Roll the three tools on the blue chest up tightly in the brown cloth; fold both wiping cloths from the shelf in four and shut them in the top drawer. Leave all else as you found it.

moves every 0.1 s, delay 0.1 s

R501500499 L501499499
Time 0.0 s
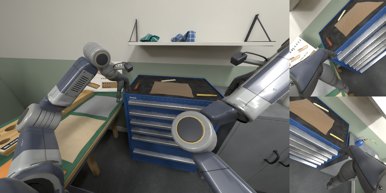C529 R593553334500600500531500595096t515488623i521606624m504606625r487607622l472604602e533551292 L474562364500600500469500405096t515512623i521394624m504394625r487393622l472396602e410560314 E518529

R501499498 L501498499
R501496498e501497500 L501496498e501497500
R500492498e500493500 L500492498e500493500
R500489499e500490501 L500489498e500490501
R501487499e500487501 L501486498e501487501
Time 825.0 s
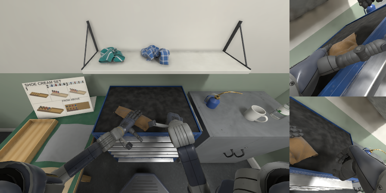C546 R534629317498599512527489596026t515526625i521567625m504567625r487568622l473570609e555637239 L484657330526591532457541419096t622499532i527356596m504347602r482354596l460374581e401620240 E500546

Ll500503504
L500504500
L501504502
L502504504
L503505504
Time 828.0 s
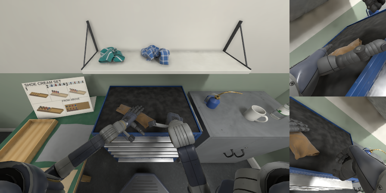C546 R534629317498599512527489596026t515526625i521567625m504567625r487568622l473570609e555637238 L486651335526592531457539419096t622499532i527356597m504347602r482355597l460377585e401619247 E500546

L496498488
L498499492
hold
hold
hold
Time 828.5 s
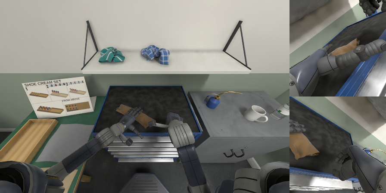C546 R534629317498599512527489596026t515526625i521567625m504567625r487568622l473570609e555637239 L485650331526592531457539419096t622499532i527356597m504347602r482355597l460377585e400618245 E500546

hold
L500499499
L500501498
L501504497
L501506497500500501500
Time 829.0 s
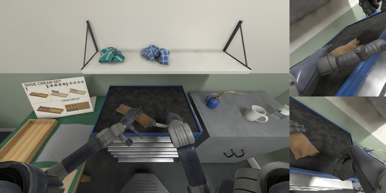C546 R534629317498599512527489596026t515526625i521567625m504567625r487568622l473570609e555637238 L485651331526592531457539419096t622499532i527356597m504347602r482355597l460377585e400619244 E500546

L501506497
L501507497501500501500
L501507498
L500507499
L500507498
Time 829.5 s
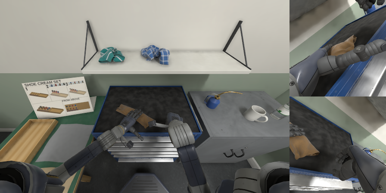C546 R534629317498599512527489596026t515526625i521567625m504567625r487568622l473570609e555637238 L485655330524592531456539419096t622499532i527356597m504347602r482355597l460377585e401620242 E500546

L501506500
L502504503
L502503504
L503503504
L503503504
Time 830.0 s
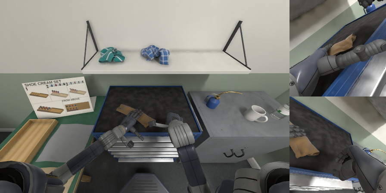C546 R534629317498599512527489596026t515526625i521567625m504567625r487568622l473570609e555637239 L486657332525591532456540419096t622499532i527355596m504346602r482354595l460376584e403621243 E500546

L502503505
L502503505
L503503504
L502503505
L502504505
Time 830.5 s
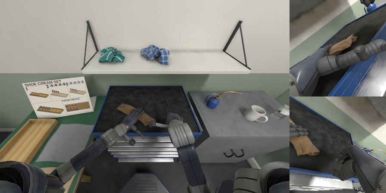C546 R534629317498599512527489596026t515526625i521567625m504567625r487568622l473570609e555637239 L487657335524591533456541420096t622499532i527356596m504347602r482354596l460375582e404622246 E500546

L502504504
L502504504
L502504505
L502504505
L502504503
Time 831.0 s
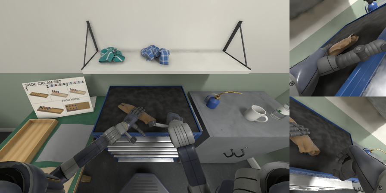C546 R534629317498599512527489596026t515526625i521567625m504567625r487568622l473570609e555637239 L489657338525591533456541420096t622499532i527356596m504347602r482355597l460374581e406623248 E500546

L501503501
hold
hold
hold
L501504501498498501500
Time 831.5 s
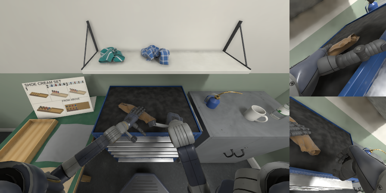C546 R534629317498599512527489596026t515526625i521567625m504567625r487568622l473570609e555637239 L489657338525591533456541420096t622499532i527356596m504347602r482355597l460374581e406623249 E500546

L503504503498497501500
L503504503498497501500
L503505504499497502500
L503504504499496502500
L503504503499496501500
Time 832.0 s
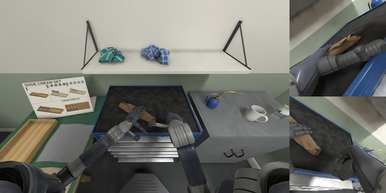C546 R534629317498599512527489596026t515526625i521567625m504567625r487568622l473570609e555637239 L490658341520592535460540417096t622499532i527356596m504347602r482355597l460375582e413627248 E500546

L503504504499497501500
L503503504499497501500
L504504504499496501500
L503504504499496501500
L503503503499497501500
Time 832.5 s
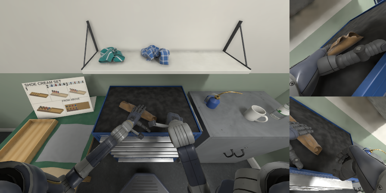C546 R534629317498599512527489596026t515526625i521567625m504567625r487568622l473570609e555637239 L492659344516592537465540415096t622499532i527356596m504347602r482355597l460376583e420631247 E500546

L503503504499497502500
L503504504499496502500e520507496
L503504503499496501500e519506495
L501504502e511504497
Le504502499
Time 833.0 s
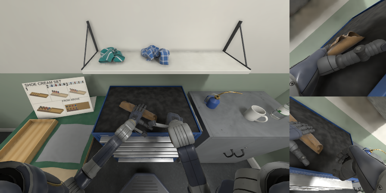C546 R534629317498599512527489596026t515526625i521567625m504567625r487568622l473570609e555637239 L493659346513592537469540414096t622499532i527355595m504347602r482355597l460376584e428634245 E500546

hold
hold
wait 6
L500503499
L500498499
L499492498
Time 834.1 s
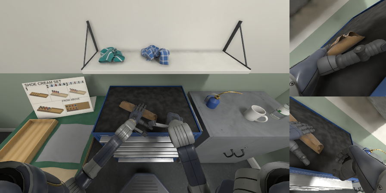C546 R534629317498599512527489596026t515526625i521567625m504567625r487568622l473570609e555637239 L493659346513592537469540414096t622499532i527355596m504347602r482355597l460377584e428634245 E500546

L499488497
L499487496
L497488494500503500500
L495491491500505499500
L494493490500506498500
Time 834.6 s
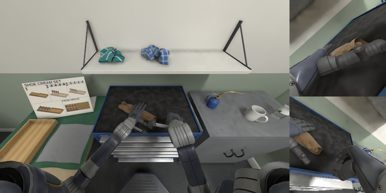C546 R534629317498599512527489596026t515526625i521567625m504567625r487568622l473570609e555637238 L492653344514592536466539414096t622499532i527356597m504347602r482355597l460377585e423632247 E500546

L493495490499507498500
L492497489499506498500
L493498489499505498500
L496499492
L499500497500501500500
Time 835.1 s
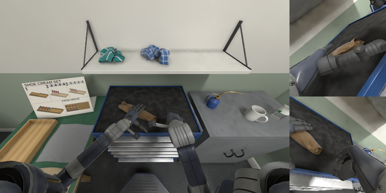C546 R534629317498599512527489596026t515526625i521567625m504567625r487568622l473570609e555637238 L489651339521592533459539418096t622499532i527356597m504347602r482355597l460377585e411626247 E500546

L501500499
hold
hold
L500502497
L499505496
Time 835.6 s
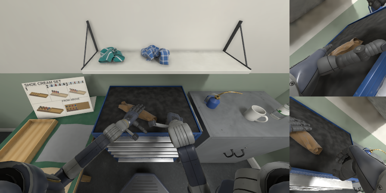C546 R534629317498599512527489596026t515526625i521567625m504567625r487568622l473570609e555637238 L489652338521592533458539418096t622499532i527356597m504347602r482355597l460377585e410626247 E500546

L498506496
L499506497
L500507498
L500507498
L500507499
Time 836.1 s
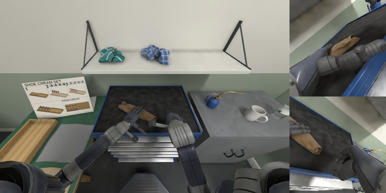C546 R534629317498599512527489596026t515526625i521567625m504567625r487568622l473570609e555637238 L488655337521592533458539418096t622499532i527356597m504347602r482355597l460377585e410626245 E500546

L500506499
L502505501
L503504503499499501500
L503503503499498501500
L503503504499498501500
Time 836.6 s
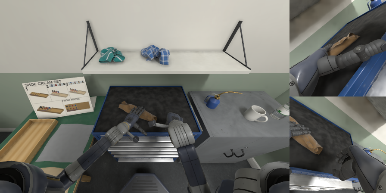C546 R534629317498599512527489596026t515526625i521567625m504567625r487568622l473570609e555637239 L489657339520592535459540418096t622499532i527356596m504347602r482355597l460375582e413628245 E500546

L504503504499498501500
L504503503499498500500
L503503503499498500500
L503503504499498501500
L504503504499498501500
